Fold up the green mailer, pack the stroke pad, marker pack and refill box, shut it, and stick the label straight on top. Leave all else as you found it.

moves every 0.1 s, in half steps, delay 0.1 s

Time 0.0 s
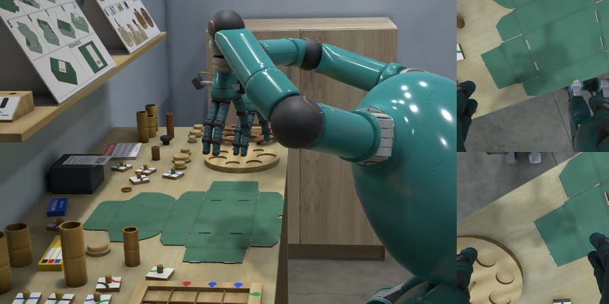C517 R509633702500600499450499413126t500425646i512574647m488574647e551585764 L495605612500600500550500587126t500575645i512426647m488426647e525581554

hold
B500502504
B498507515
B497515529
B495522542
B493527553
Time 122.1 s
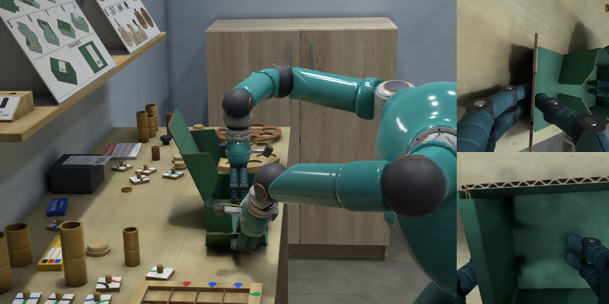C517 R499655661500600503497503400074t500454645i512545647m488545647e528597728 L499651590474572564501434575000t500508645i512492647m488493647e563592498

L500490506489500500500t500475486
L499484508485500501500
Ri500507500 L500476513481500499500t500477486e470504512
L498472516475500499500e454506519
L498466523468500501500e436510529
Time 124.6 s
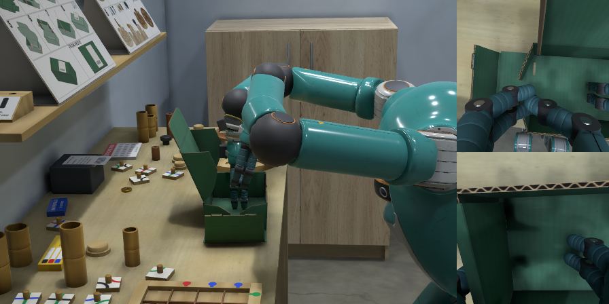C517 R499655661500600503497503400076t500453646i512547646m488544646e528597728 L500632620472596497502504600000t500505642i512491645m488490645e515587548

Rt500507500i500497501m500499501 L498460470522500499500t500514502i500489501
Rt500505500i500498501m500500501 L497456444537500499500i500496500
Rt500504500i500499501 L497468422546502498500m500498500
Rt500503500m500501501 L496492407552502498500
Rt500503500i500500501 L497520405552500498500e647520352
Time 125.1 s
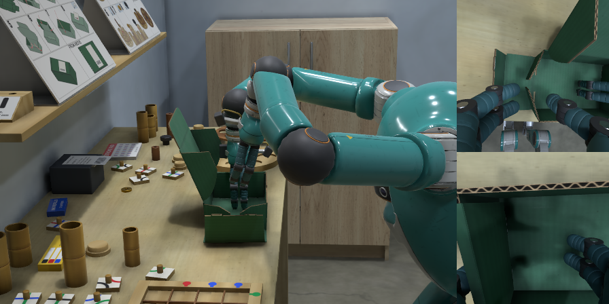C517 R499655661500600503497503400077t500452646i512547646m488544646e528597728 L500623608473593526502474597030t500524645i512477647m488477647e526589526

Rt500503500m500502501 L498544414549500499500e662498381
Rt500503500 L498562435545502500500
Ri500501500m500503500 L496560458534500500500
L495534479517498500500
hold
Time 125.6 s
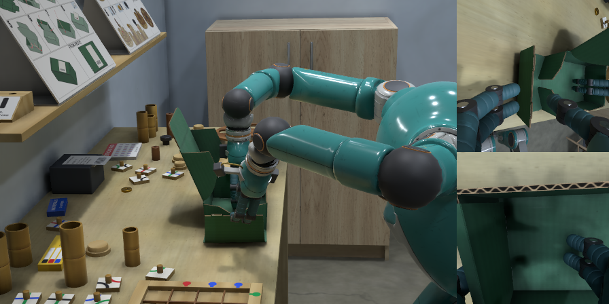C517 R499655661500600503497503400077t500451646i512547646m488544646e528597728 L499635591474576559502439579030t500524645i512477647m488477647e562589499

Ri500501501 L497502501500500500500
hold
L497500503498512506500t500507500i500492500m500493500
Rm500502501 L495498509494534517500t500512500i500488500m500488500
L495498513490550526500
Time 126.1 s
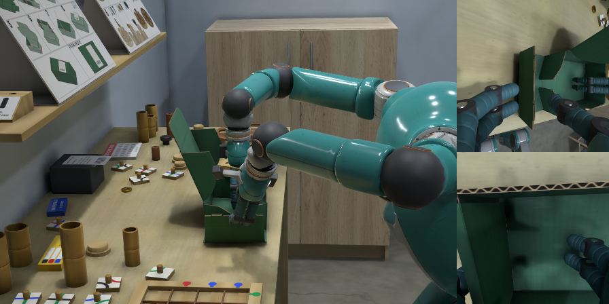C517 R499655661500600503497503400077t500451646i512547646m488544646e528597728 L499635591476575561514441579041t500530646i512472647m488472647e562590499

Ri500500501 L494498515489556530500
L493498514489556530500
L492496516489558530500
L494498517490558528500
L494496515491558531500
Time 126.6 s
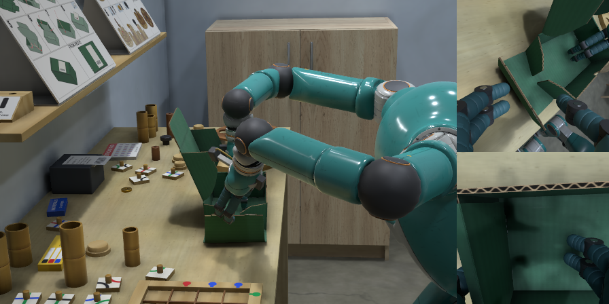C517 R499655661500600503497503400077t500451646i512547646m488544646e528597728 L498634596488577563568460562054t500536645i512465647m488465647e553595502

L494498515491558531500
L494498517489556530500
L492496516489556530500e461512524
L493496514489556530500
L495508519492550527500
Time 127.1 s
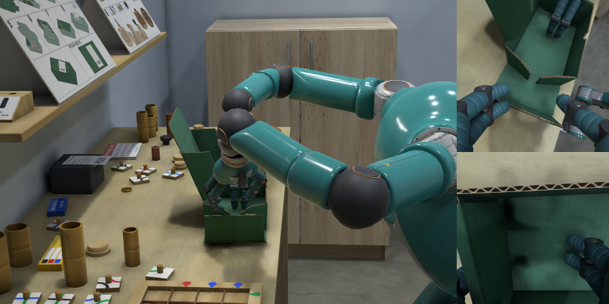C517 R499655661500600503497503400077t500451646i512547646m488544646e528597728 L497633600498580560596486523054t500536645i512465647m488465647e545599506

L497528526495540519500
L495546530500526513500
L497558531502512507500
L500550523503502503500
L500528511
